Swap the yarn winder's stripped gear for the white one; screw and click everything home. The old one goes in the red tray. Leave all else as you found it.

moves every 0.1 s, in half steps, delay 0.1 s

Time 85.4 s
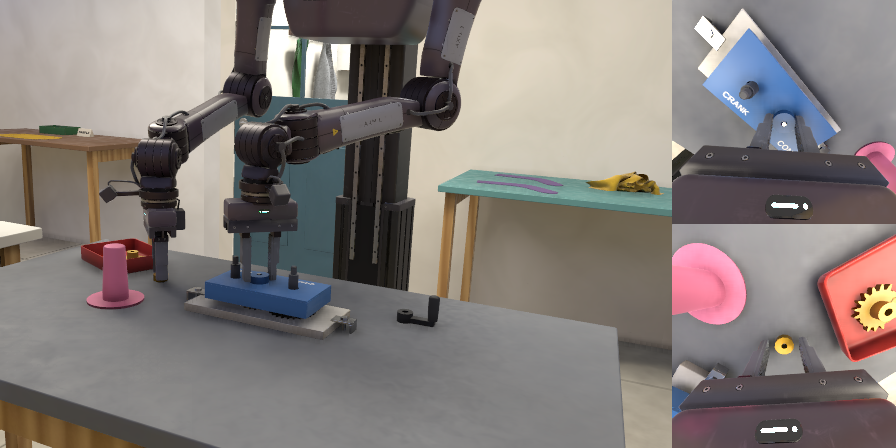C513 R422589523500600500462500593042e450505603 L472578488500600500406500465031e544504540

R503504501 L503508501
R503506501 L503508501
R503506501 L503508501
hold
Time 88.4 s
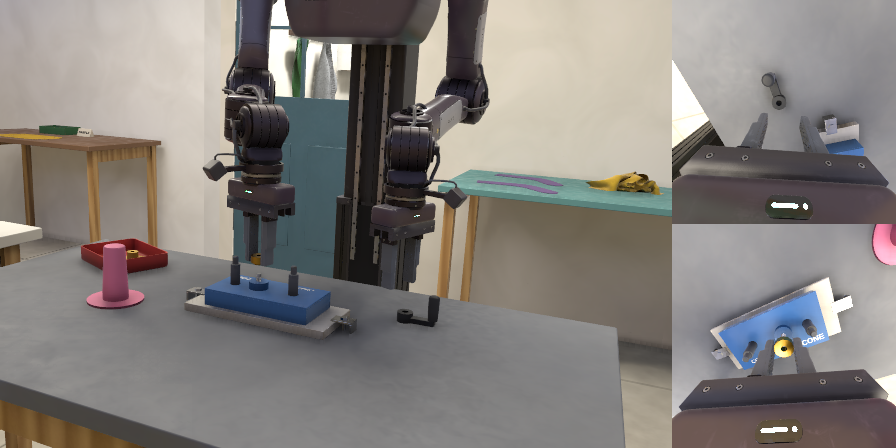C513 R472571488500600500424499565026e456503576 L530577486500600500433500425046e563502567

L511504502e498500501
R499500504 Le499500498
hold
hold
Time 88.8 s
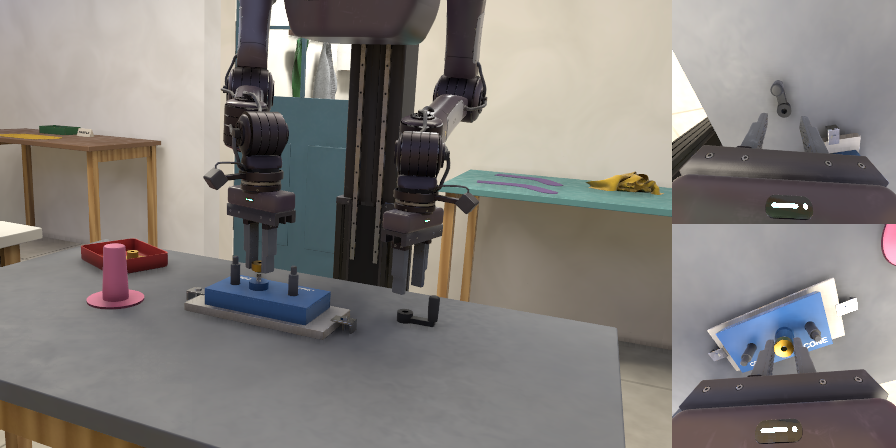C513 R472573488500600500423500564026e455503575 L533578486499600500437500422046e563501568

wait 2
R499498503 L496500501
hold
L499498503
hold
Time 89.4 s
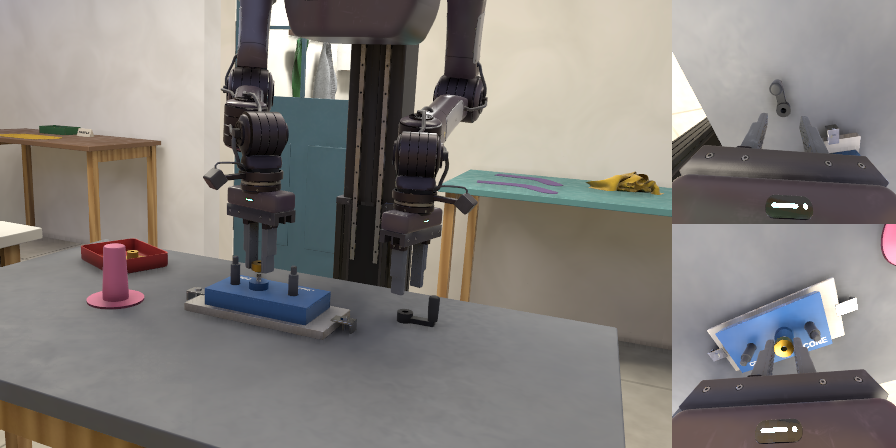C513 R472573488500600500423500564026e455503575 L533578486500600500437500422046e563501568

R499498503
hold
R499500503
hold
R501502502
R501506502
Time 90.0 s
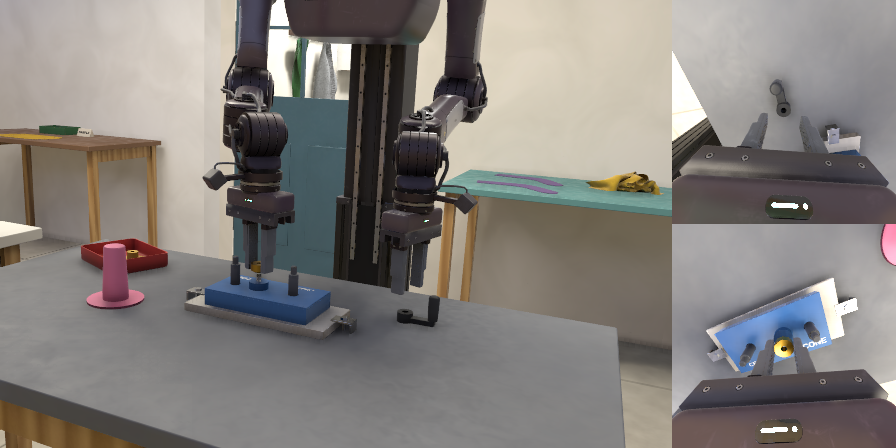C513 R472574489500600500423500564026e455503575 L533578486500600500437500422046e563501568

R499506503
R499506503
R501508502
R501506502
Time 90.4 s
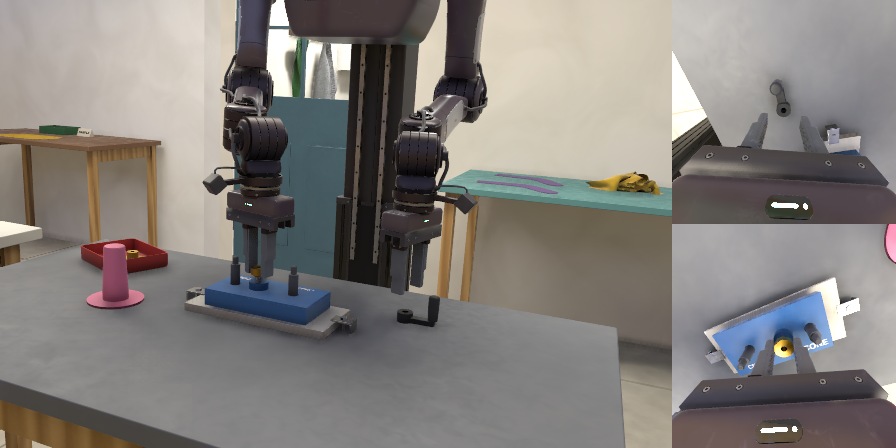C513 R472576489500600500423500564026e455503575 L533578486500600500437500422046e563501568

R499502503
hold
hold
R499500503500454500500e485496486 L501512502500496500496
R499500503500412500500 L499526503500494500500
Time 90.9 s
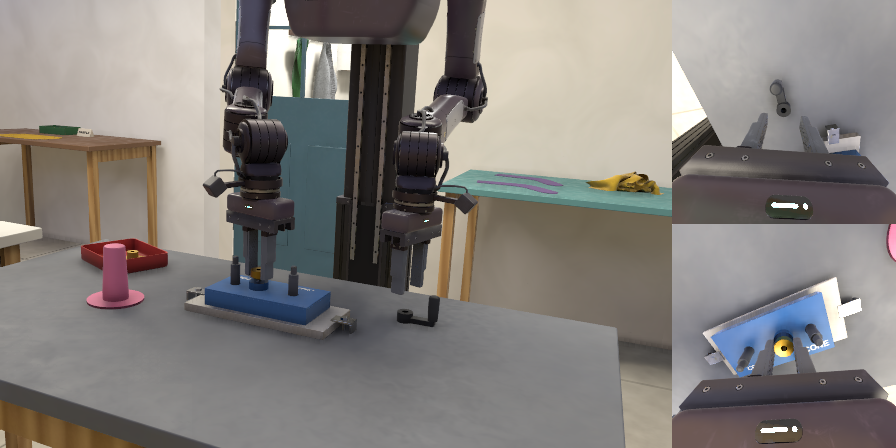C513 R472576489500600500420500560026e455503575 L533578486500600500438500422046e563501568

R499498503500400500500 L499536503499494498500
R499498504500394500500 L499540503
R499498503500392500500 L499534503498498501500
R499498503500394500500 L499524503
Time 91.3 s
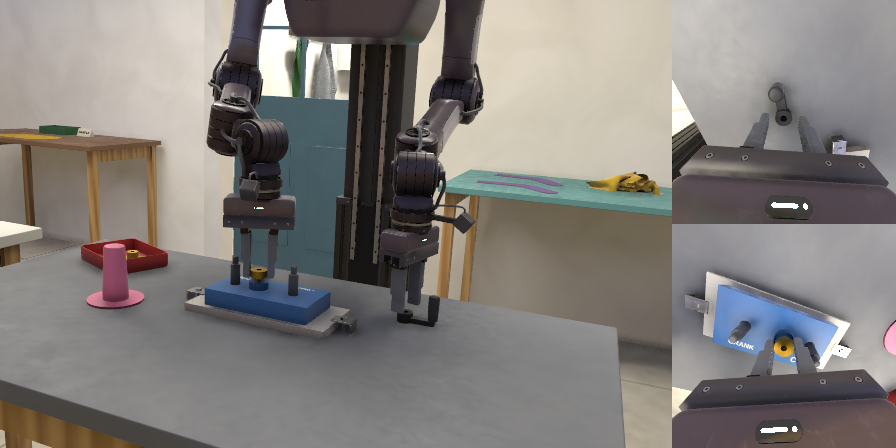C513 R472576489500600500401500488027e450501570 L533587486500600500441501420042e561502567

R499498503500396500500e464478460 L499518503
R499498503500396500500 L501514502500500500500
R499498503500396500500
R499498503500396500500 L501500502
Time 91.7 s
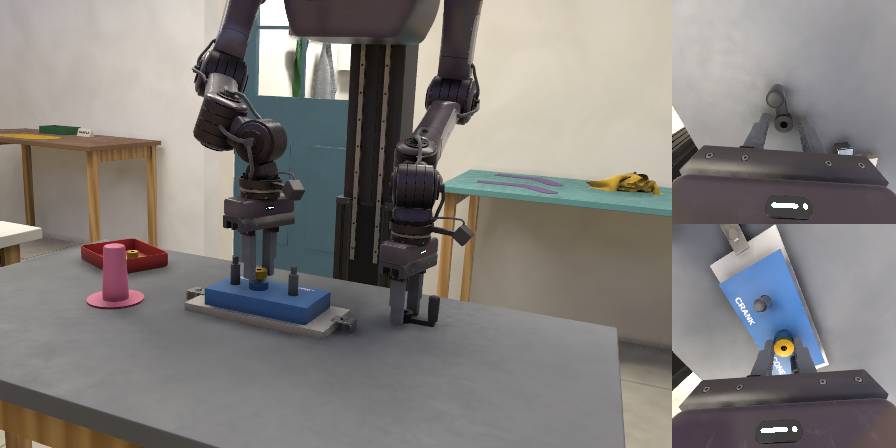C513 R472576489500600500439500421027e443497562 L533591486500600500441500419042e558502566

R501498502498396501500
R499498503498396501500
R501498502500396500500
R501498502500396500500
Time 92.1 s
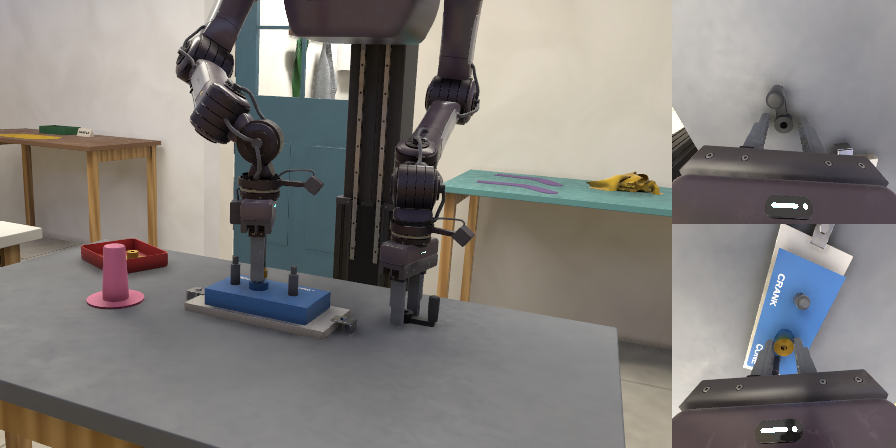C513 R472576488500600500513500401027e436492555 L533591486500600500441500419042e558502566

R501498502500396500500
R501498502500396500500
R501498502500396500500
R499498503500396500500
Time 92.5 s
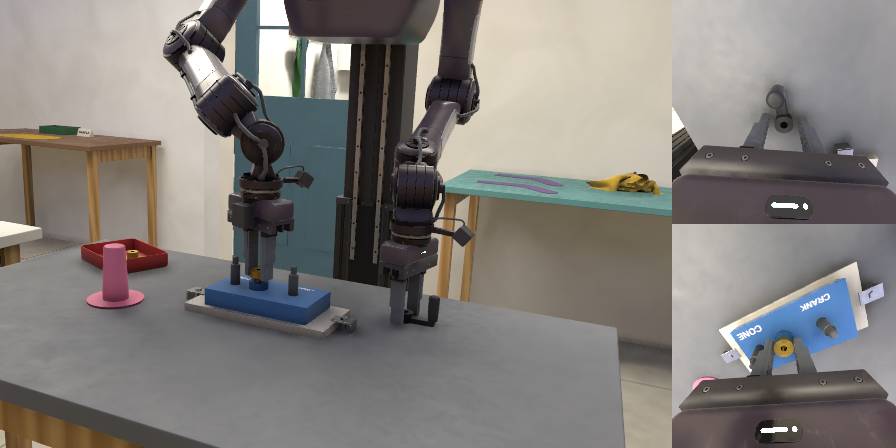C513 R472577488500600500585501447027e432484548 L533591486500600500441500419042e558502566

R499498503499396498500
R499498503500394500500
R499498503500394500500
R499498503500396500500
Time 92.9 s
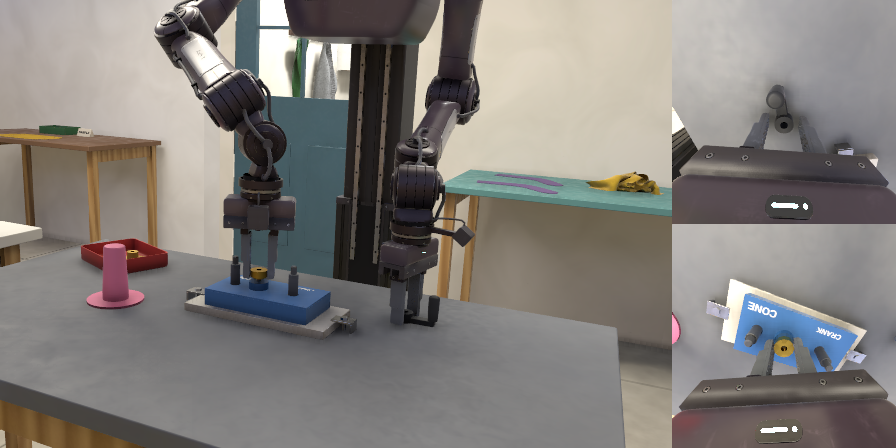C513 R472577488500600500599500513027e430480544 L533591486500600500441500419042e558502566

R501496502500396500500
R501496502500396500500
R501496502497394499500
R501496502497394499500
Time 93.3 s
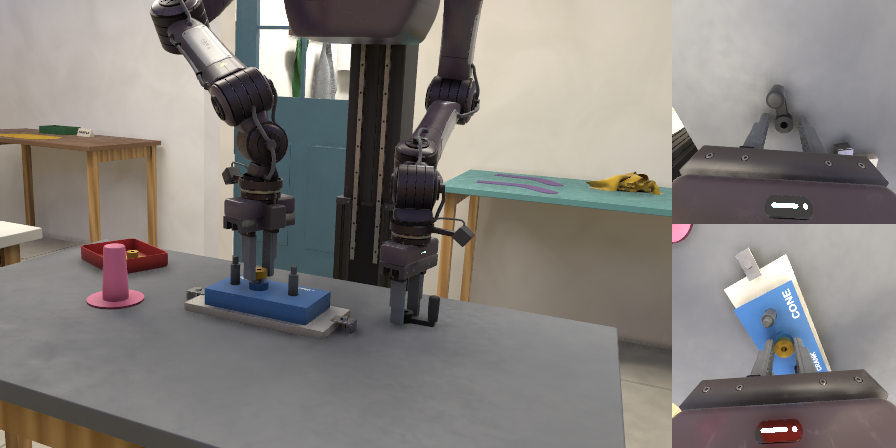C513 R472577488500600500552500585027e428472538 L533591486500600500441500419042e558502566

R501496502500396500500
R501498502500410500500e507480483
R503498503500484500500
R499498503500564500500
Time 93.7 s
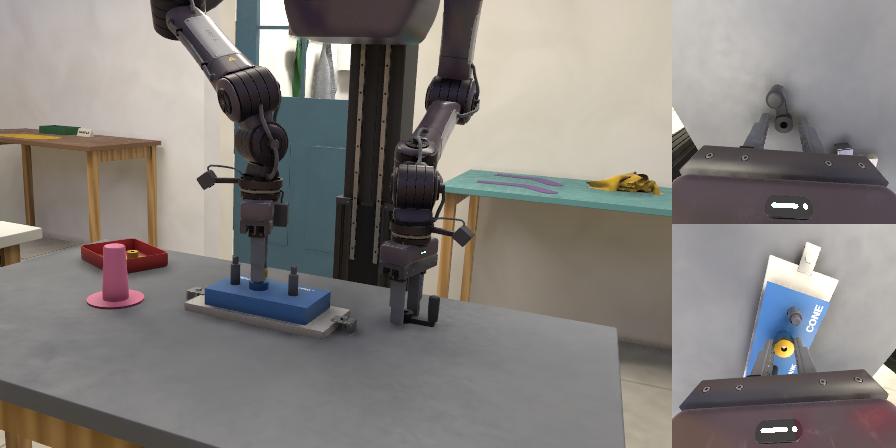C513 R472577488500600500500500600027e429468535 L533591486500600500441500419042e558502566

R501498502500600500500
R501498502500606500500
R501498502500606500500
R501498502500608500500
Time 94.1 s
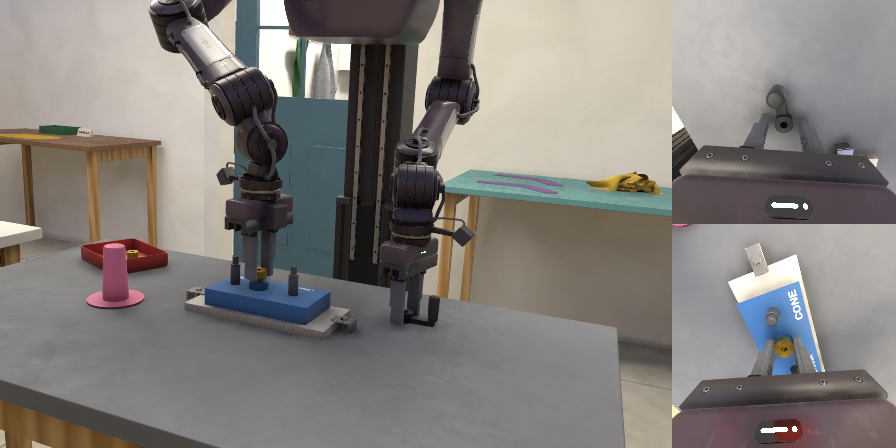C513 R472577488500600500568500574027e429473538 L533591486500600500441500419042e558502566

R499498503500608500500
R498498501500606500500
R498498501500606500500
R498498501500608500500e513530525
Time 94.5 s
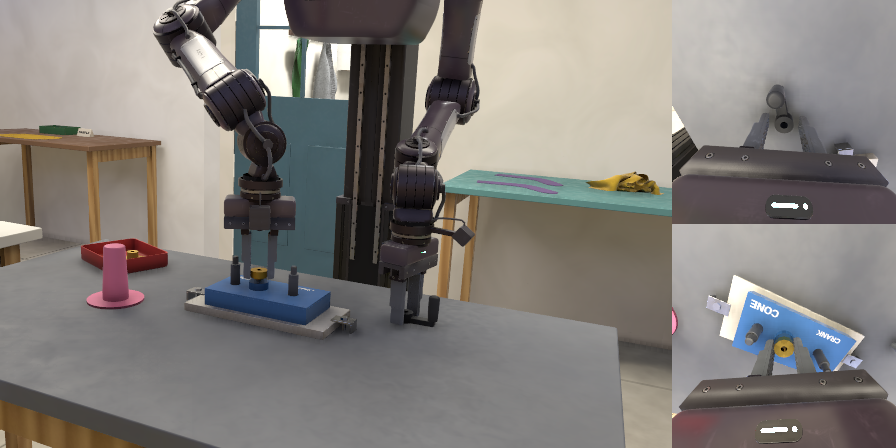C513 R472577488500600500600500500027e429479543 L533591486500600500441500419042e558502566

R498498501500608500500
R498498501500606500500
R499498503500606500500
R499498503500608500500
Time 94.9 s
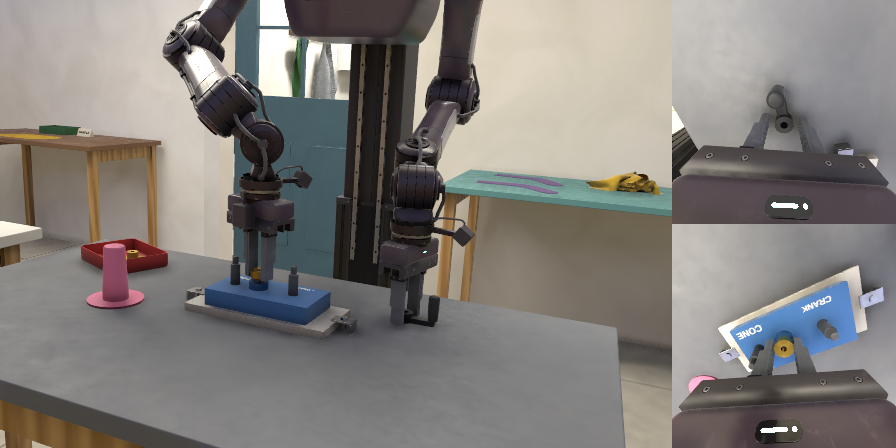C513 R472577488500600500568500427027e432486549 L533591486500600500441500419042e558502566

R499498503500606500500
R499498503500606500500
R499498503500606500500
R499498503500606500500
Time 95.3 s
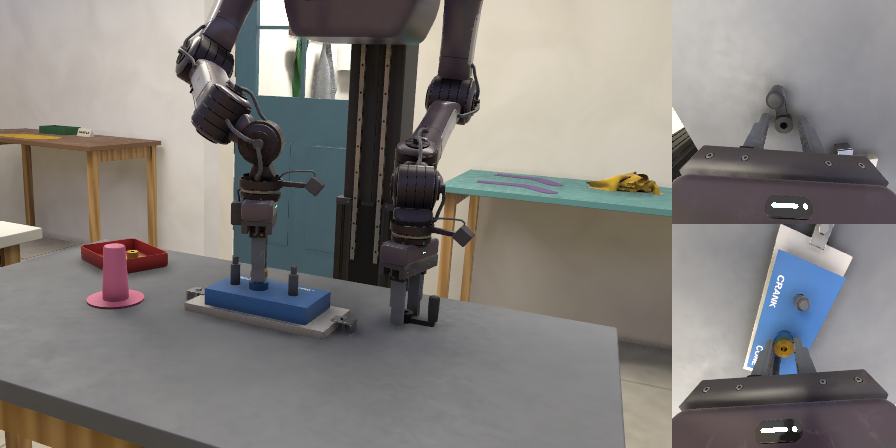C513 R472577488500600500492500400027e436492555 L533591486500600500441500419042e558502566

R499498503502606499500
R499498503500606500500
R499498503500608500500
R499498503502606499500
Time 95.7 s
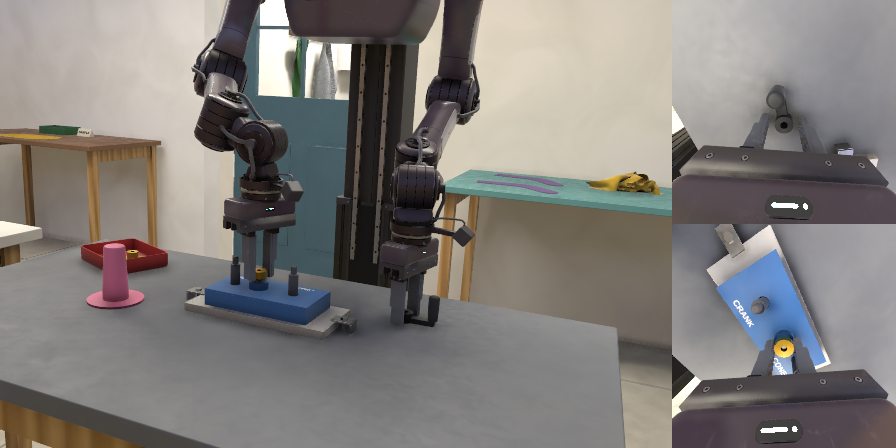C513 R472577488500600500422500438027e442497562 L533591486500600500441500419042e558502566

R499498503500606500500
R499498503500606500500
R501498502499606498500
R501498502500606500500
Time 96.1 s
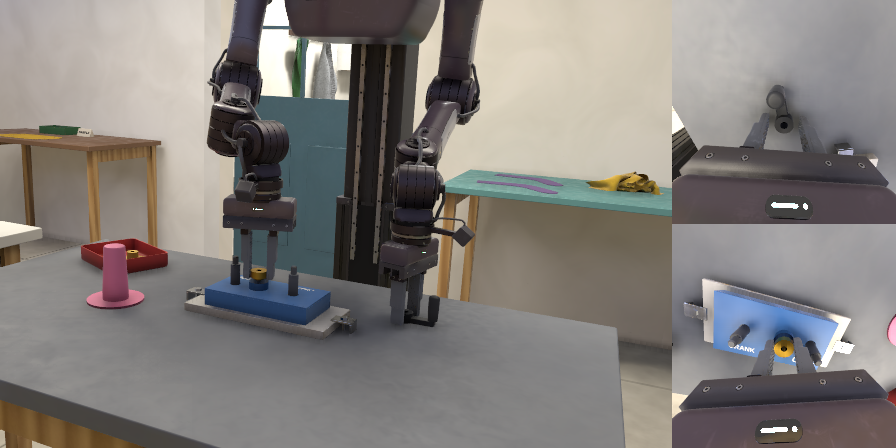C513 R472577488500600500401500516027e449501570 L533591486500600500441500419042e558502566

R501498502500606500500
R501498502499606498500
R501498502499606498500
R501498502500606500500
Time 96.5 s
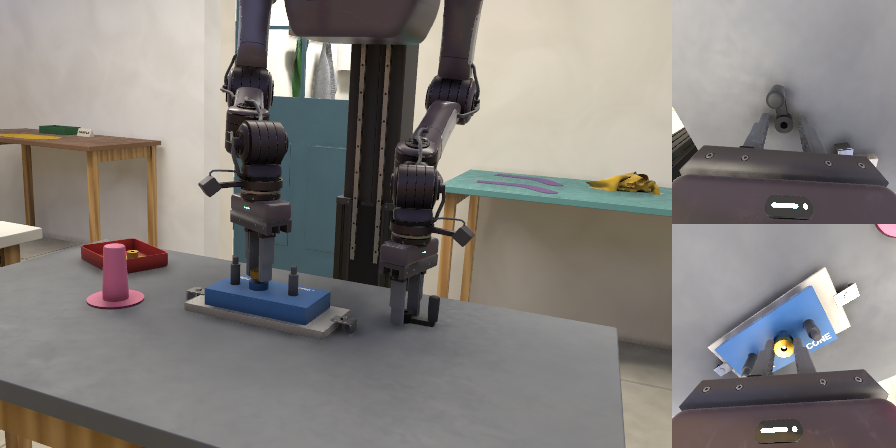C513 R472577489500600500445500584027e455503575 L533591486500600500441500419042e558502566

R501498502500604500500
R501498502499598498500
R501498502500560500500
hold
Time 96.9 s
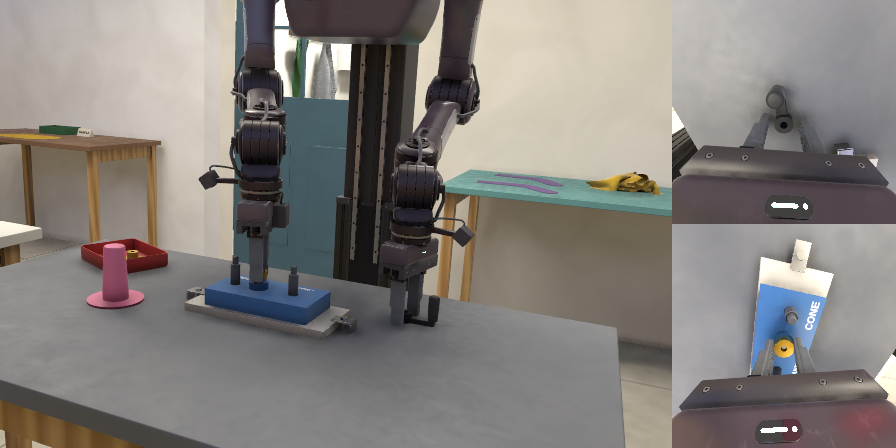C513 R472577489500600500517500599027e460503576 L533591486500600500441500419042e558502566

R501498502500502500500
hold
R501498502500500500510
hold
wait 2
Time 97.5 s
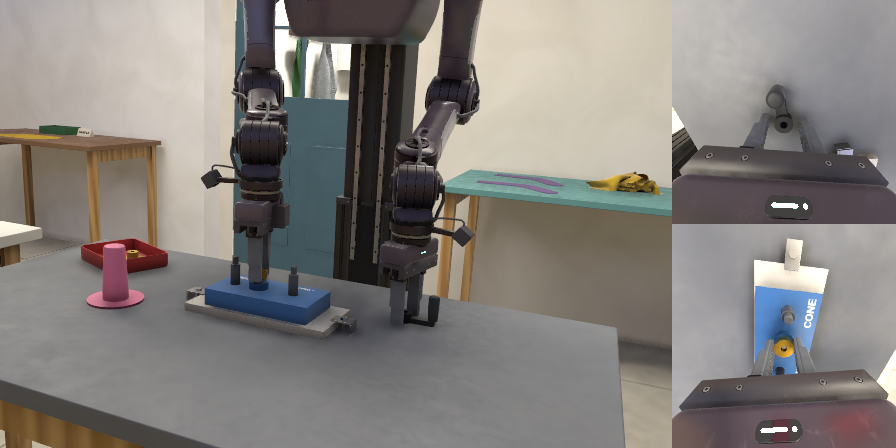C513 R472577489500600500520500598027e461503576 L533591486500600500441500419042e558502566

hold
hold
R501500502500492500500
R499500503499454498500
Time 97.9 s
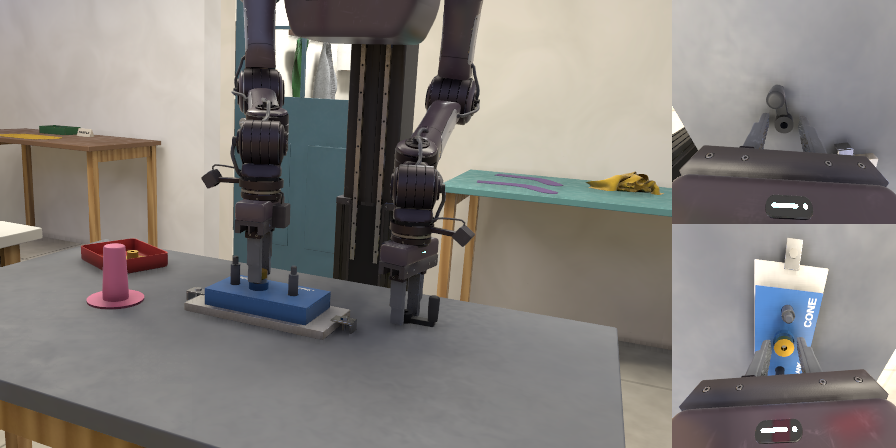C513 R472577488500600500519500598037e461503576 L533591486500600500441500419042e558502566

R499498503499414498500
R499498503498396501500
R499498503498394501500
R498498501500394500500e474496482
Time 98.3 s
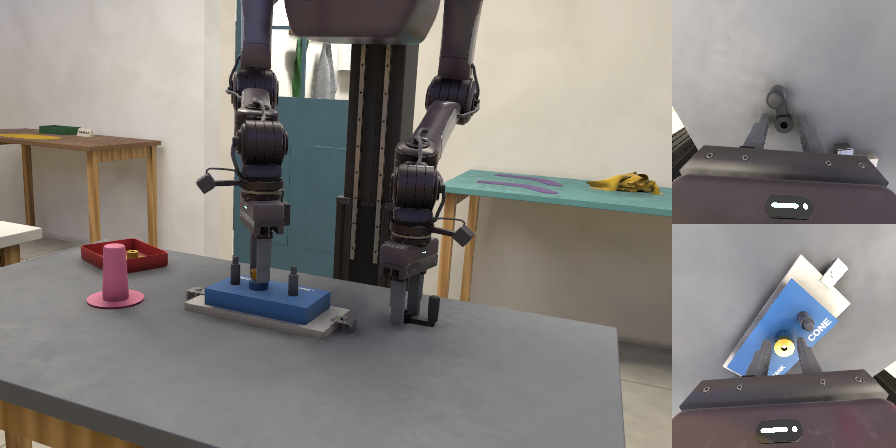C513 R472577489500600500456500590037e458503576 L533591486500600500441500419042e558502566

R499498503500394500500
R499498503500394500500
R501500502500394500500
R501498502502394499500
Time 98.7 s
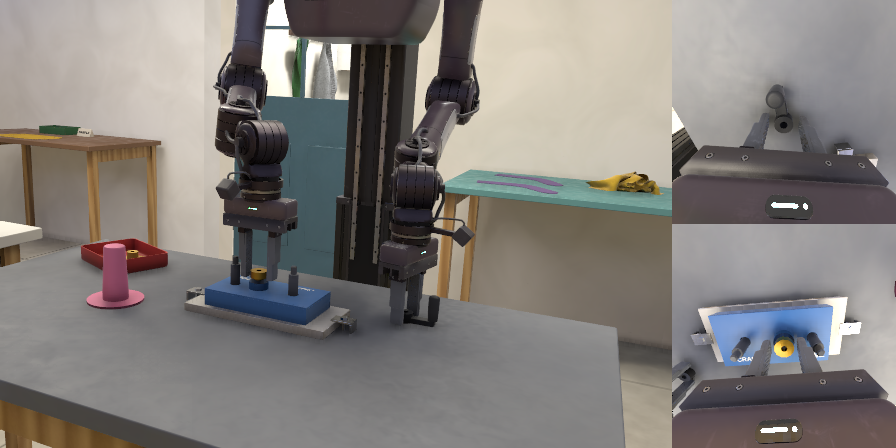C513 R472577488500600500404500528037e452502573 L533591486500600500441500419042e558502566

R501498502502396499500
R501498502500394500500e468482463
R499498503500394500500
R499498503500396500500
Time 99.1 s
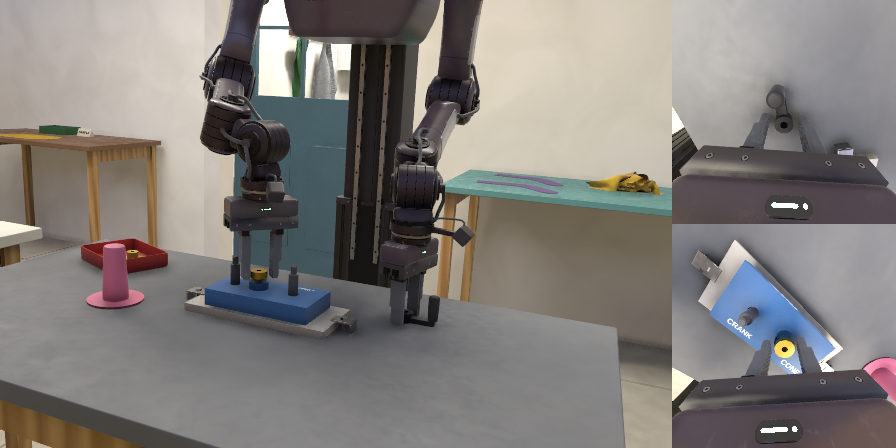C513 R472577488499600500414499449037e446499566 L533591486500600500441500419042e558502566

R499498504500394500500
R499498504502394499500
R501498502502394499500
R499498503500394500500
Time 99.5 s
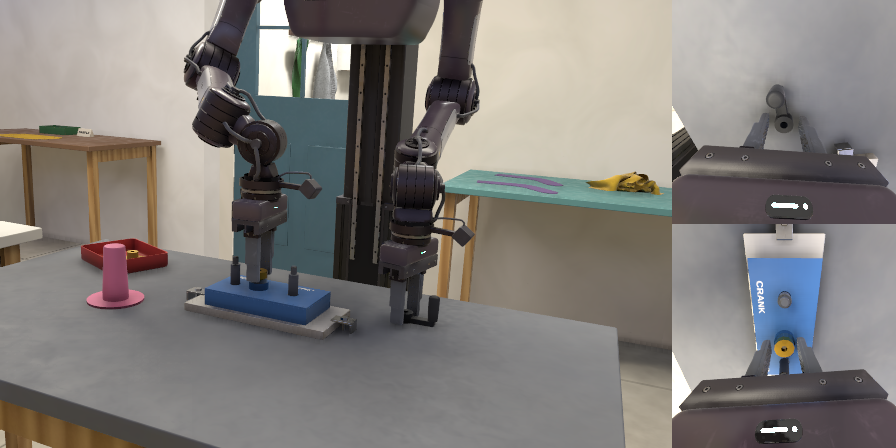C513 R472577488499600500489500401037e438493556 L533591486500600500441500419042e558502566

R499498503499394498500
R501498502499394498500
R499498503500394500500
R499498503500394500500
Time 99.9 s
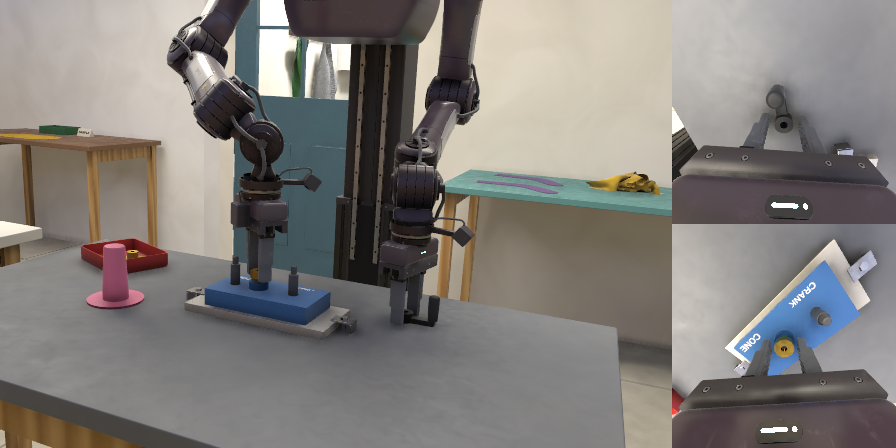C513 R472577488500600500558500418037e433488551 L533591486500600500441500419042e558502566

R501498502500394500500
R501498502500394500500
R501498502500394500500
R501498502499394498500
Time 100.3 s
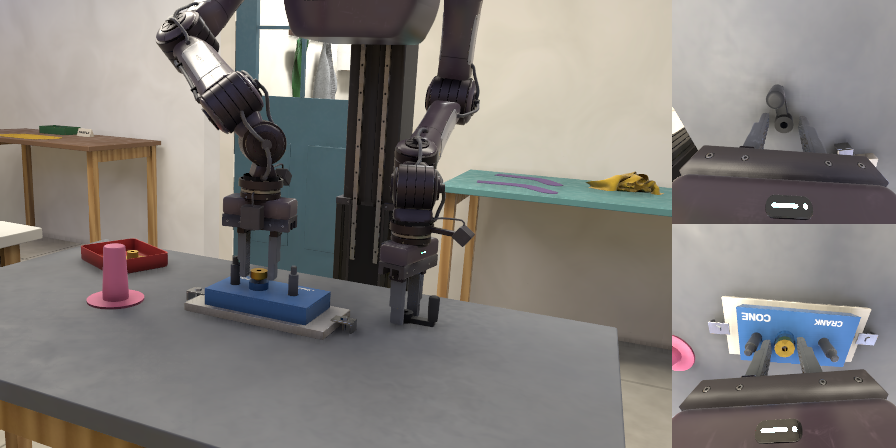C513 R472577489499600500599501487037e430482546 L533591486500600500441500419042e558502566

R501498502499394498500
R501498502500394500500
R501498502500394500500
R501498502500394500500
